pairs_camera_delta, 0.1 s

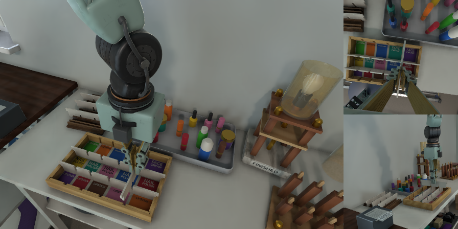R -101 143 551, -9 73 67, 96 25 -15, 4. Base. Camera 589, 9 -74 -67

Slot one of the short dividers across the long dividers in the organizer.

position x=-1 y=+2 z=+2 rotation rx=+0.0 ry=+0.0 rz=+0.0 grip=-4 | base forward=+0 left=+0 turn_left=+0.0
